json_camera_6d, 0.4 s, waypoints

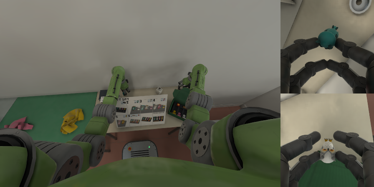R 395 -53 884, -10 43 90, 97 23 -1, 18, tips 18 -17 147, 18 17 147, -18 20 148, -18 -19 148. L -134 -17 867, 8 54 84, -58 -66 48, 20, tips 18 17 146, 18 -19 146, -18 -6 142, -18 6 142. Base. Head -5 58. Camera 1658, 0 -53 -85
{"right": {"position": [0.395, -0.053, 0.884], "rotation": [0.213, -0.874, 0.437, 0.972, 0.234, -0.007], "gripper": 0.018, "thumb": [0.018, -0.017, 0.147], "index": [0.018, 0.017, 0.147], "middle": [-0.018, 0.020, 0.148], "ring": [-0.018, -0.019, 0.148]}, "left": {"position": [-0.134, -0.017, 0.867], "rotation": [-0.811, 0.526, -0.257, -0.580, -0.661, 0.477], "gripper": 0.020, "thumb": [0.018, 0.017, 0.146], "index": [0.018, -0.019, 0.146], "middle": [-0.018, -0.006, 0.142], "ring": [-0.018, 0.006, 0.142]}, "base": [0.000, 0.000, 0.000], "head": [-0.087, 1.013]}

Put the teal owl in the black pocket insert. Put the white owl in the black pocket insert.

{"right": {"position": [0.326, -0.103, 0.822], "rotation": [0.115, -0.939, 0.324, 0.971, 0.175, 0.162], "gripper": 0.018, "thumb": [0.018, -0.017, 0.147], "index": [0.018, 0.017, 0.147], "middle": [-0.018, 0.012, 0.145], "ring": [-0.018, -0.012, 0.145]}, "left": {"position": [-0.107, -0.053, 0.799], "rotation": [-0.616, 0.753, -0.232, -0.778, -0.534, 0.332], "gripper": 0.005, "thumb": [0.018, 0.011, 0.144], "index": [0.018, -0.007, 0.142], "middle": [-0.018, -0.008, 0.143], "ring": [-0.018, 0.008, 0.143]}, "base": [0.001, 0.000, 0.000], "head": [-0.088, 1.013]}
